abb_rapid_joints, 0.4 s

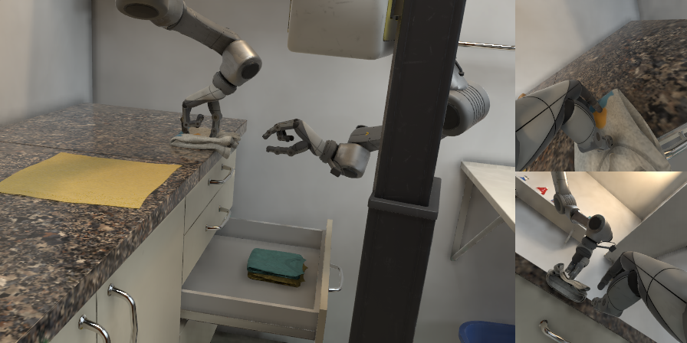R joints -46 -1 23 107 145 -62 -127, 269 -304 422, 92 18 -34, 33 7 94, 8, tips 16 33 134, 17 68 135, 7 47 80, -11 44 71. L joints 79 -5 -94 82 -139 88 -55, 434 -210 435, 1 -8 -100, -98 -20 0, 33, tips 13 -17 134, 16 -85 135, 7 -47 80, -11 -44 71. Torso joints 848. Base. Camera -152 1000 742, 31 -91 -28, -93 -35 8
T_ROB_R: MoveAbsJ [-45.7,-1.4,22.6,107.3,144.8,-61.9,-126.7], vmax, fine, tool0;
T_ROB_R: g_MoveTo 8.1;
T_ROB_R: Set_thumb [15.7,33.4,134.2];
T_ROB_R: Set_index [16.9,68.4,135.1];
T_ROB_R: Set_middle [6.8,47.1,80.2];
T_ROB_R: Set_ring [-10.8,43.6,71.3];
T_ROB_L: MoveAbsJ [79.4,-5.5,-94.1,82.2,-138.6,88.1,-54.7], vmax, fine, tool0;
T_ROB_L: g_MoveTo 32.6;
T_ROB_L: Set_thumb [13.1,-17.1,134.1];
T_ROB_L: Set_index [16.3,-84.5,135.4];
T_ROB_L: Set_middle [6.9,-47.3,80.3];
T_ROB_L: Set_ring [-10.8,-43.6,71.4];
Set_torso [848.0];
Set_base [0.0,0.0,0.0];

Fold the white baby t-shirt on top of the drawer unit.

T_ROB_R: MoveAbsJ [-45.7,-1.4,22.6,107.2,144.8,-61.9,-126.7], vmax, fine, tool0;
T_ROB_R: g_MoveTo 8.2;
T_ROB_R: Set_thumb [15.7,33.3,134.2];
T_ROB_R: Set_index [16.7,68.6,135.1];
T_ROB_R: Set_middle [6.6,46.9,79.9];
T_ROB_R: Set_ring [-10.8,43.8,71.0];
T_ROB_L: MoveAbsJ [76.2,-5.9,-91.7,82.8,-142.1,91.1,-56.5], vmax, fine, tool0;
T_ROB_L: g_MoveTo 35.3;
T_ROB_L: Set_thumb [13.1,-14.3,134.2];
T_ROB_L: Set_index [16.8,-84.6,135.4];
T_ROB_L: Set_middle [6.8,-47.7,79.6];
T_ROB_L: Set_ring [-10.8,-43.6,71.5];
Set_base [-0.1,0.0,0.0];
